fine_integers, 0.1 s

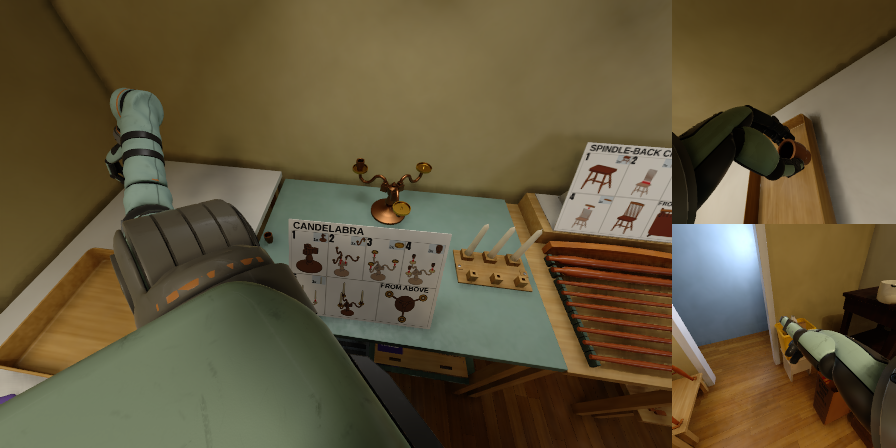R 277 -706 338, 74 6 -67, 8 -100 0, 0, tips 54 81 67, 19 68 88, 4 70 94. L -75 796 340, -1 -2 -100, 94 -35 -1, 23, tips 13 -20 104, 20 -55 105, 5 -56 105. Base. Head 54 50. Camera 37 63 786, 37 52 -77, 81 -59 0
27677,-70639,33769,-28334,-1187,-12694,0,5437,8053,6726,1902,6788,8809,419,7044,9365,-7477,79627,34014,25759,17862,-305,2283,1346,-2017,10448,2048,-5488,10541,539,-5631,10509,0,0,0,9432,8732

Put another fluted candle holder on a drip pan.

27674,-70636,33774,-28328,-1184,-12698,0,5395,8078,6713,1905,6796,8813,434,7014,9378,-7499,79643,34046,25759,17862,-310,817,1521,-3520,10046,1909,-4681,10302,510,-4991,10295,68,-67,-47,9415,8730
